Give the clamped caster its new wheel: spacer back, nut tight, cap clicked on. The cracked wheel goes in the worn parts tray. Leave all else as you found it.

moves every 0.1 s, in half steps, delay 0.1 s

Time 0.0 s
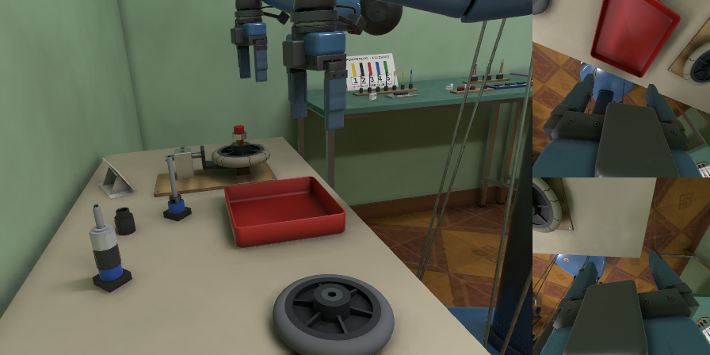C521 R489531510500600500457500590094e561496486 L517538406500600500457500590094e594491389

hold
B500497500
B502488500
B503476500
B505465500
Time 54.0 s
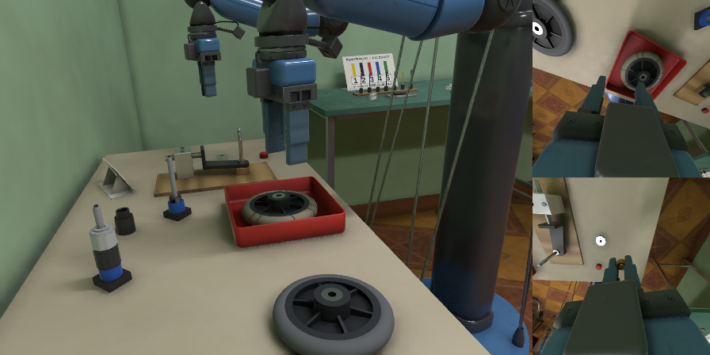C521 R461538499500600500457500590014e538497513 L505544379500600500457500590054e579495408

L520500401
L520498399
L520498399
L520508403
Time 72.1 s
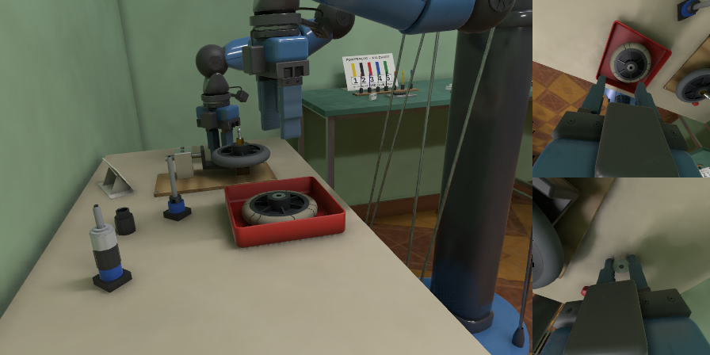C521 R467576485500600500413500550028e540498510 L502538394500600500457500590054e579495413

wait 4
R500474500500492500500
R500448500500478500500
R502428500500448500500
R502416500500418500500
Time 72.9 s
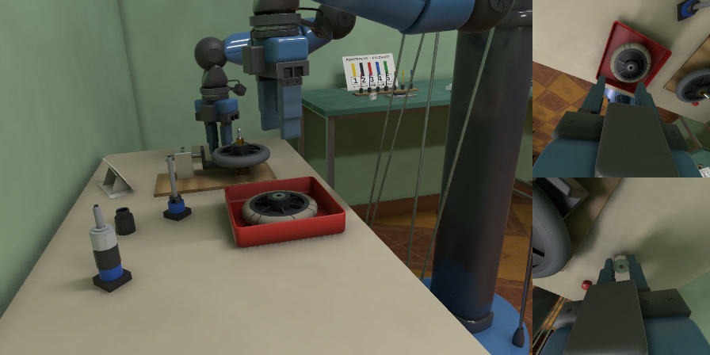C521 R467570485500600500410500543028e542498510 L502538394500600500457500590054e579495413

R503418496500406500500
R505426489500404498500
R509436479500402498500
R514446468500402500500
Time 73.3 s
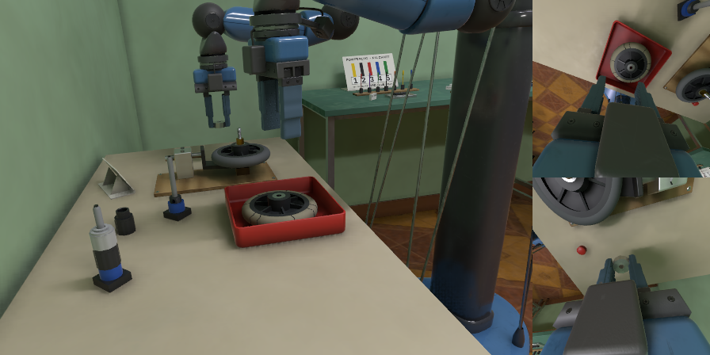C521 R468551483500600500405500468028e543498510 L503538394500600500457500590054e579495413

R521462457500402500500
R526478446500402500500
R529490440500402500500
R530496436500402500500
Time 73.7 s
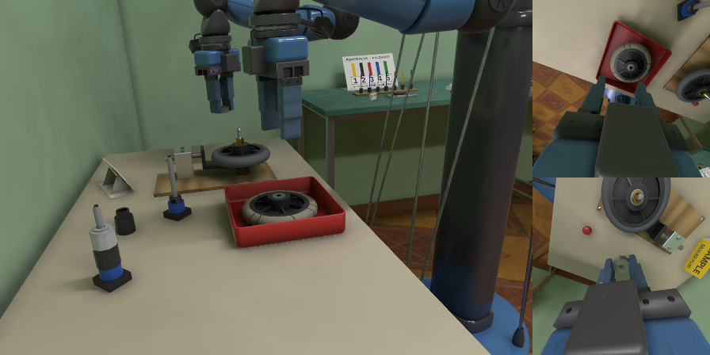C521 R472544474500600500445500416028e543498509 L502538394500600500457500590054e579495413

R532502432498402500500
R532508432498408500500
R527514444500426498500
R521518459500450498500
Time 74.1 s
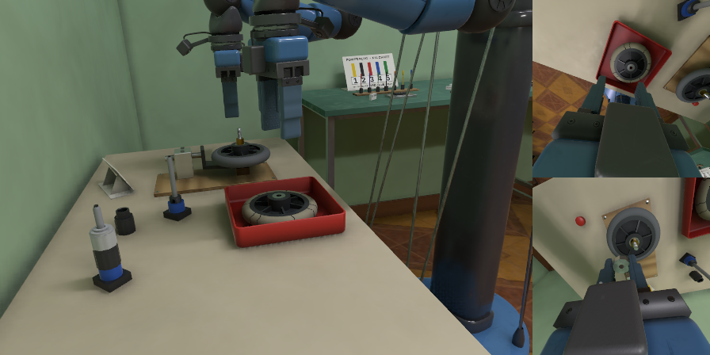C521 R480545458500600500523500403028e544498504 L502538394500600500457500590054e579495413

R509518479498474500500
R503514494
R500510500500514500500
R500506502500532500500
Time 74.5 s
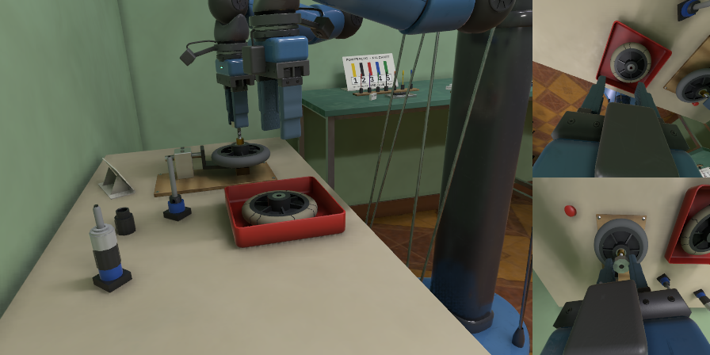C521 R482548454500600500538500408028e544498504 L502538394500600500457500590054e579495413

R500504500500540500500
R500504500500542500500
R500506500500548500500
R500506500500548500500
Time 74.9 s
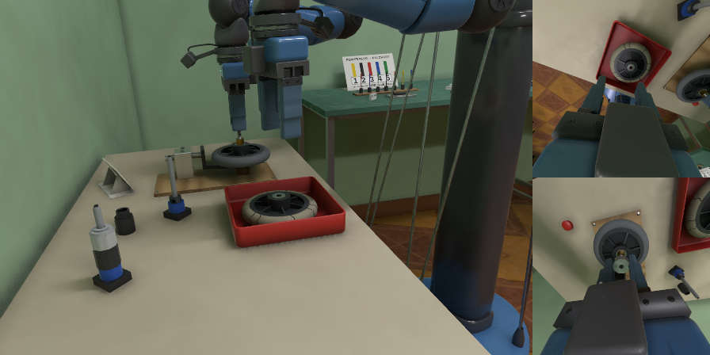C521 R482550454500600500508500400028e544498504 L502538394500600500457500590054e579495413

R500504500500530500500
hold
hold
R500508502
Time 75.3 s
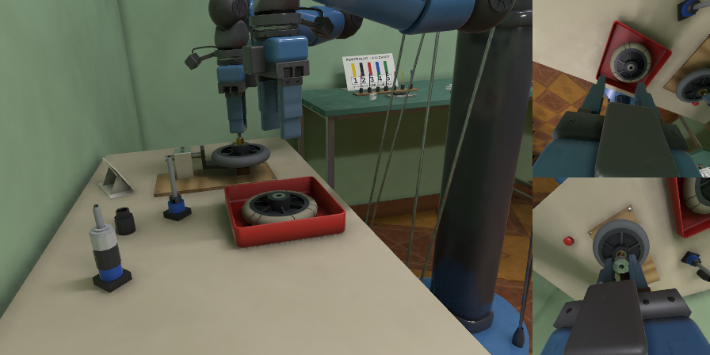C521 R482550454500600500489500401028e544498504 L502538394500600500457500590054e579495413

R500514502
R502514500
R500512500500508500500
R500508500500550500500
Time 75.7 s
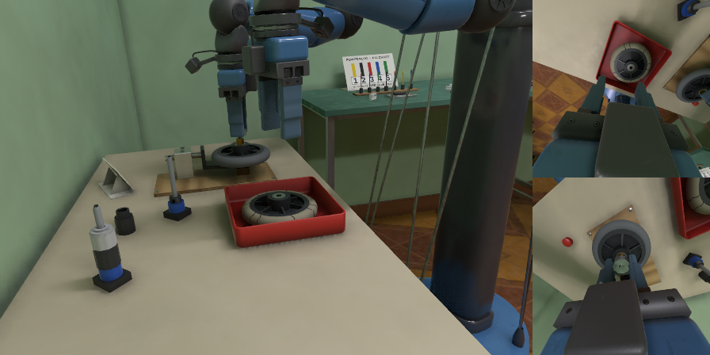C521 R482553454500600500489500401028e544498504 L502538394500600500457500590054e579495413

R500506500500592500500
R500506500500610500500
R500506500500614500500
R500506500500614500500
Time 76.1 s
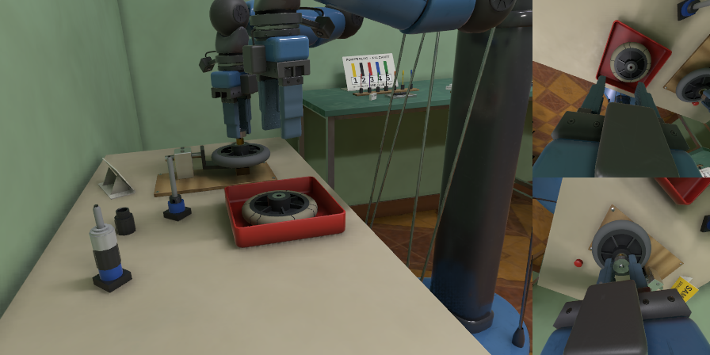C521 R482553454500600500429500430028e544498504 L503538394500600500457500590054e579495413

R500506500500614500500
R500506500500616500500
R500506500500616500500
R500506500500616500500
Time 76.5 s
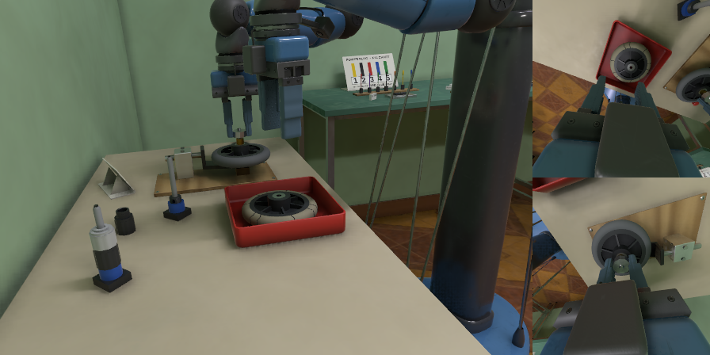C521 R482553454500600500400500509028e544498504 L503538394500600500457500590054e579495413

R500506500500614500500
R500506500500614500500
R500506500500616500500
R500506500500616500500
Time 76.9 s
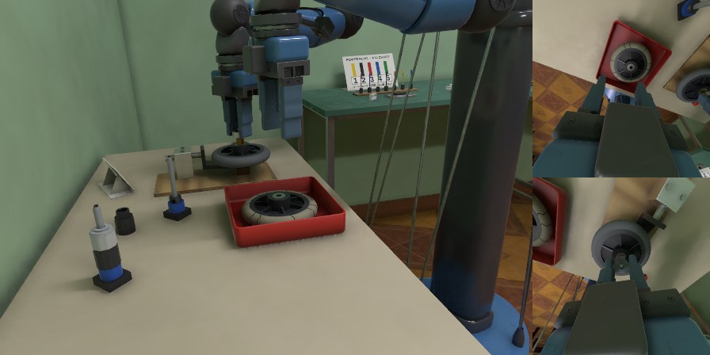C521 R482553454500600500443500582028e544498504 L503538394500600500457500590054e579495413

R500506500500614500500
R500506500500614500500
R500506500500614500500
R500506500500616500500
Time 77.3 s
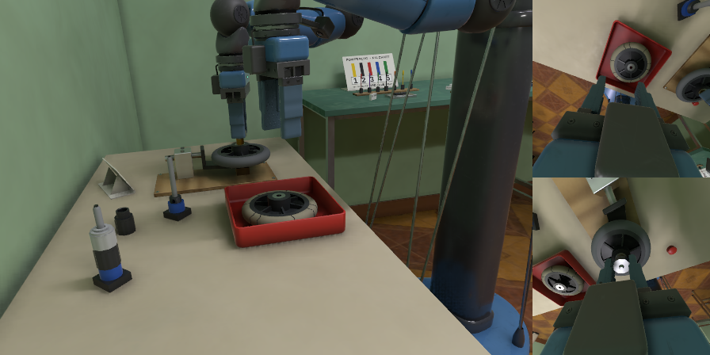C521 R482553454500600500526500597028e544498504 L503538394500600500457500590054e579495413

R500506500500616500500
R500506500500616500500
R500506500500614500500
R500502500500614500500
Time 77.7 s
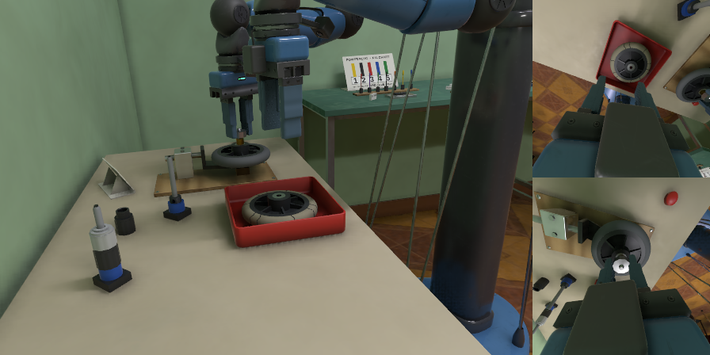C521 R482553454500600500591500542028e544498504 L503538394500600500457500590054e579495413

R500498500500616500500
R500496500500616500500
R500492500500604500500
R500492500500564500500
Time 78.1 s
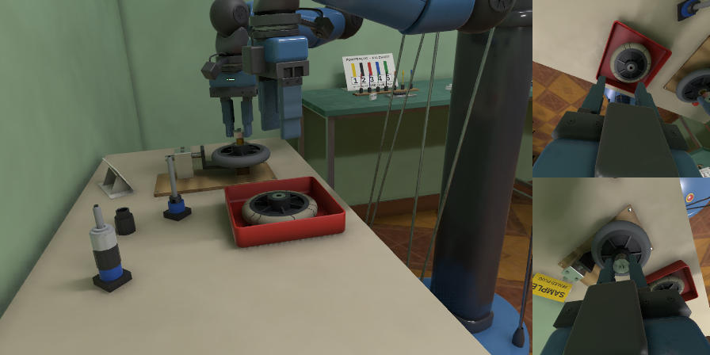C521 R482553454500600500594500467028e544498504 L502538394500600500457500590054e579495413

R500492500500524500500
hold
hold
R500492500500500500511
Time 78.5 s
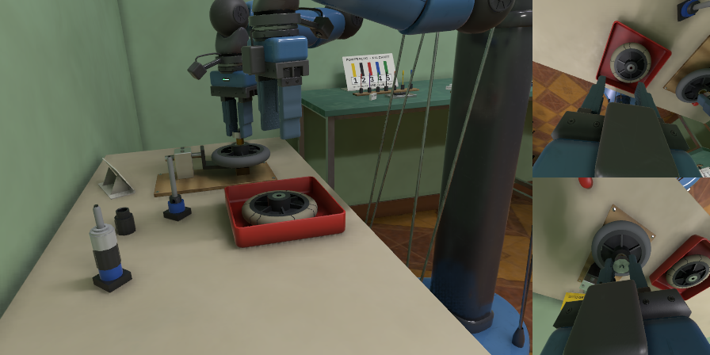C521 R482553454500600500580500441028e544498504 L502538394500600500457500590054e579495413

hold
hold
hold
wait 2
R502502500500492500500
